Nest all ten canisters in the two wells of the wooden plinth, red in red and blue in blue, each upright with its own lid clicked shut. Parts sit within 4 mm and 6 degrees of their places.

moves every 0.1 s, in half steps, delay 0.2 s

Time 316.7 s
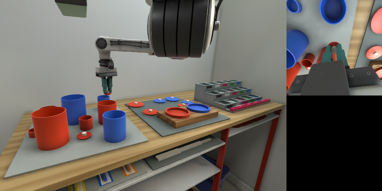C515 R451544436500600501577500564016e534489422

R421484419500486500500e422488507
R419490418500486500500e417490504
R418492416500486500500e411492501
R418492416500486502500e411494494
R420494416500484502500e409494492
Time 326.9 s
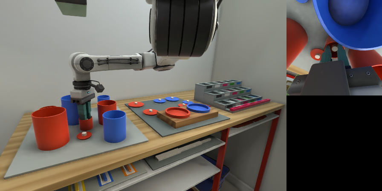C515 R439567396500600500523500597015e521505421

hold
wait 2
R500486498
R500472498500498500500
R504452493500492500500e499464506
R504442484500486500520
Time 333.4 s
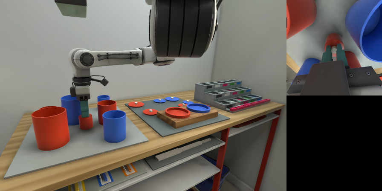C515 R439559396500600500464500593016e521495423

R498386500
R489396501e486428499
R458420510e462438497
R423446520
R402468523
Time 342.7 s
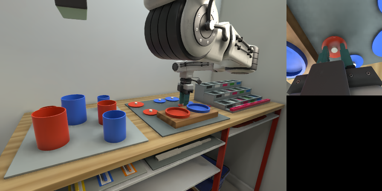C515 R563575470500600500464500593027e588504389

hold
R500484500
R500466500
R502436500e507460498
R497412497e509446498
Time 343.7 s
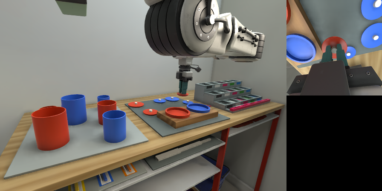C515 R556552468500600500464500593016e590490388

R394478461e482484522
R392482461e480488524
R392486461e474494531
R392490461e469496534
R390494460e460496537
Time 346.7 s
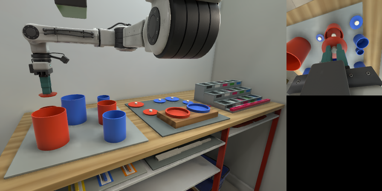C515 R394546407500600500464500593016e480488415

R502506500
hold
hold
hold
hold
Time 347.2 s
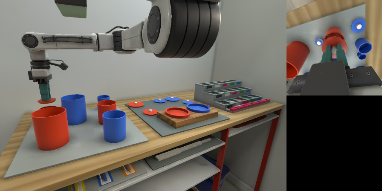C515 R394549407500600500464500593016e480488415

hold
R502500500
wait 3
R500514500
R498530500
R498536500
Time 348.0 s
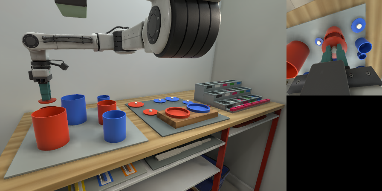C515 R394550407500600500464500593016e480489415

R500532498
R500532498
R500530500
R500528500
R502534499
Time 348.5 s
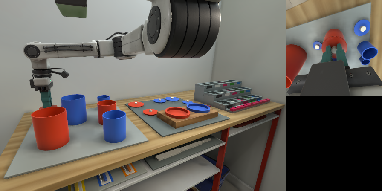C515 R394558407500600500464500593016e480493415

R502536499
hold
hold
R502518500
R502500500e502494500
R502464500e498472501
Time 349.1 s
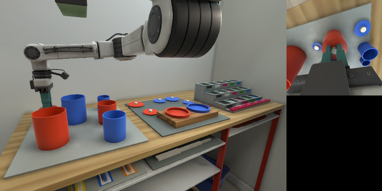C515 R393559407499600500464500593016e479495415

R502424499
R500396498
R500388500e496438499
R500388500e499432496
R504394499
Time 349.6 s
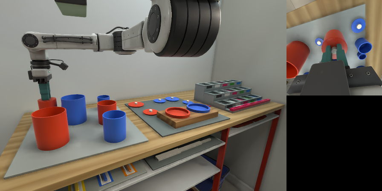C515 R394546407500600500464500593016e480487415

R529422501
R558444506
R586474509e582484527
R603490509e596492528
R612500507e607498525
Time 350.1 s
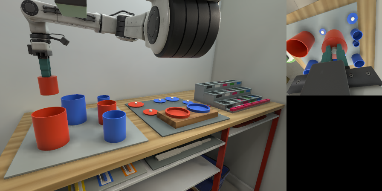C515 R402522408499600500464500593016e490473418

R612504507e607504518
R611508509e611504511
R611510509
R612510507
R610510507
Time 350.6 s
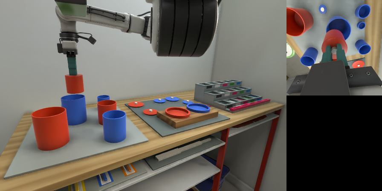C515 R431523410499600500464499593016e519474422

R603516509e600514486
R589522508e587512482
R557528504
R527526500
R508516500
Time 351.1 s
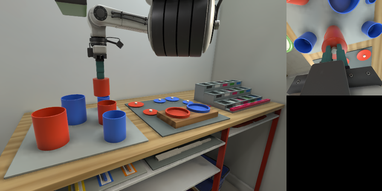C515 R455527412500600500464500593016e541477420

R502506500
hold
hold
hold
R498510500
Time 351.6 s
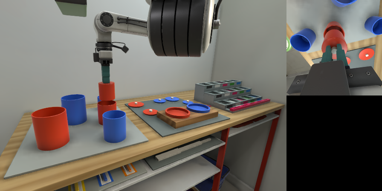C515 R459531413500600500464500593016e544480419

R496528499
R496556499
R499576498
R500580498
R500574500e500544498
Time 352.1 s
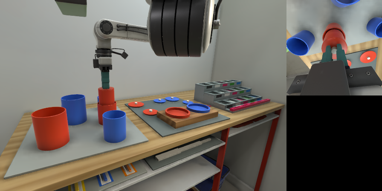C515 R458542412500600500464500593016e544487419

R500560500e500532498
R500546500
R500530500
R502518500
R502510499
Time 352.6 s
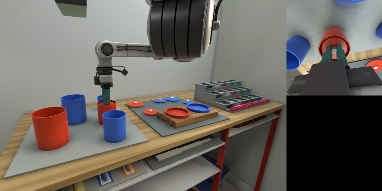C515 R458557413500600500464500593016e544496419

R500506498500500500510
R498500500500500500504
R500498500
hold
hold
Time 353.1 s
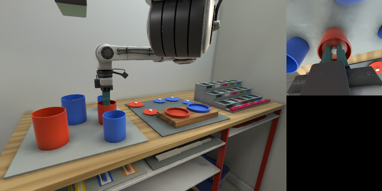C515 R458558413500600500464500593020e544497419

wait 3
R500488500
R500472500
R504448501
R511432505500500500512
R533440518
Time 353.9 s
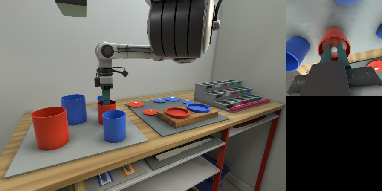C515 R458554412500600500464500593020e544494419

R556460532e556468481
R574490541
R584514545
R587532548
R585540546
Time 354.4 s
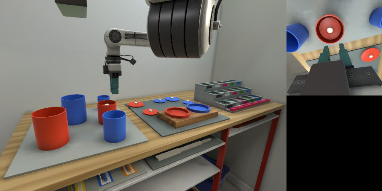C515 R471545420500600500464500593032e559490413

R584544545e560520459
R584546545e556518458
R582548545e551518459
R580550543
R575544539
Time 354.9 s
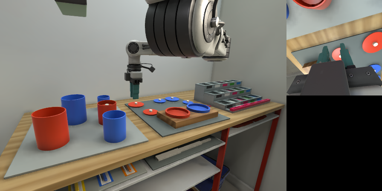C515 R493556432500600500464500593032e576496402

R566540535
R547532526
R529520515
R513508505
R504502501
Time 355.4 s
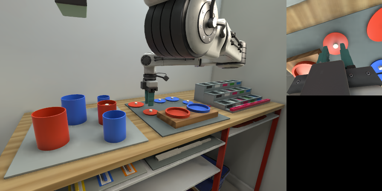C515 R510566441500600500464500593032e583500395

hold
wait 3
R498500500
hold
hold
R500498500
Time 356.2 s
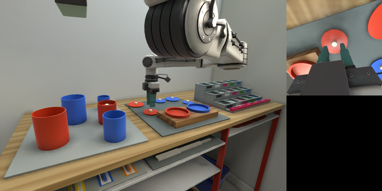C515 R510567442500600500464500593032e583501395

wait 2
R500512500
R500524500
R500532500
R500530500500500500468
R500524500
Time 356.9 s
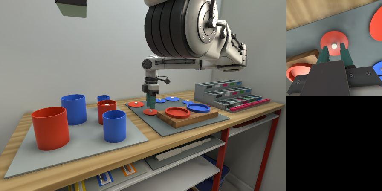C515 R510570442500600500464500593032e582502395

R500516498
hold
hold
hold
hold
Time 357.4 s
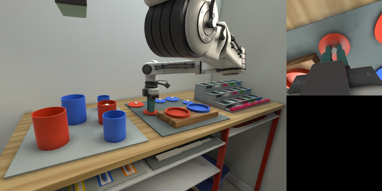C515 R511575442500600500464500593016e582506395

R500484500
R498466500
R495438497e502458507
R485416492e500448510
R462410480e489446520
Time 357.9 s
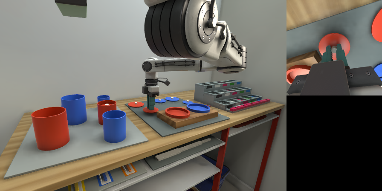C515 R510568441500600500464500593015e583501395

R438420466
R420436455
R412452449
R404466447
R400474446e430480551
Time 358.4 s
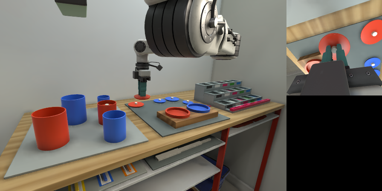C515 R494549432500600500464500593015e575491403

R400480444
R402480445
R406482448
R415488452
R436494466
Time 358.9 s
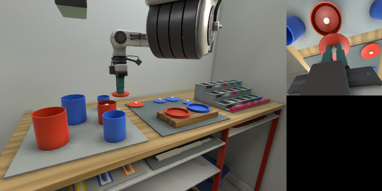C515 R468544418500600500464500593015e554487416

R460498478
R482498489
hold
R500500500
hold
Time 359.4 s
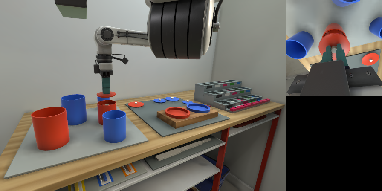C515 R458543413500600500464500593015e544487419

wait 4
R502500500
hold
hold
hold
R500516498
R499532498
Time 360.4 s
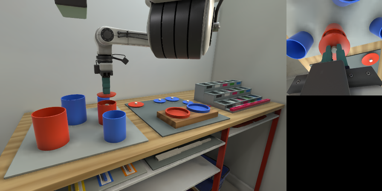C515 R458543413500600500464500593015e545488419

R498540500
R500538500
R500532500
R500526500
R500524500
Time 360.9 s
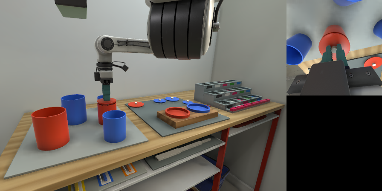C515 R458552413500600500464500593015e544494419

R500528498
R500530498
hold
hold
R502510499
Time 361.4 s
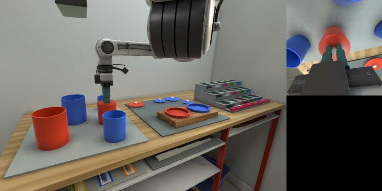C515 R458553413500600501464499593015e544495419

R502492499
R500454498e500466502
R498410500
R495388495
R491384487e487426501
R480388474e471422501
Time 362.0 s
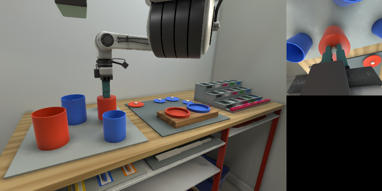C515 R458542412500600500464500593015e544485419

R465398460e452428502
R448422442e435440504
R436446426e419450504
R428472416e408462504
R425492413
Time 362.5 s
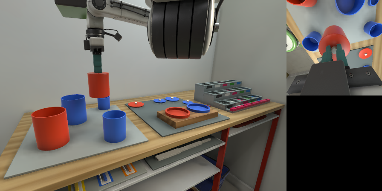C515 R449517402500600500464500593015e530468420

R425506411
R425512413
R428514416
R434514424e407492483
R452512443e430492483
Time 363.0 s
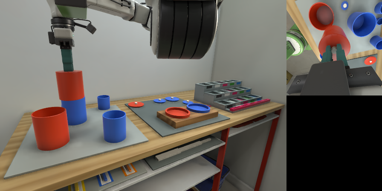C515 R430516379500600500464500593015e503464419

R471508466
R487504484
hold
hold
hold
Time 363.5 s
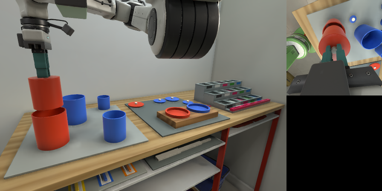C515 R420519368500600500464500593015e492464416

R500510500
R498524500
R498548500
R500568500
R502582500e494544507
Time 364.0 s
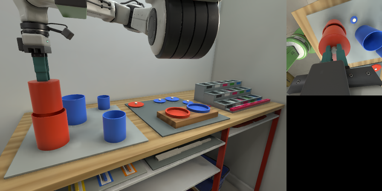C515 R420525368500600500464500593015e491467417

R500582500e496546507
R500574500e495542505
R500564498
R500550498
R502540500
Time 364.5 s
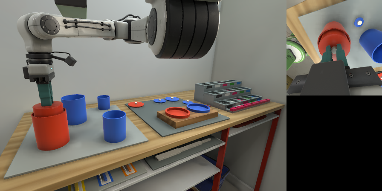C515 R420545368500600500464500593015e490479419

R502526500
R500514500
R500506498
R500504498500500500510
R500500500500500500504
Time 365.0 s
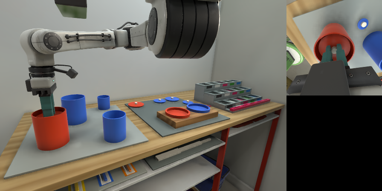C515 R420552368500600500464500593015e490484419

R500498500
hold
hold
hold
hold
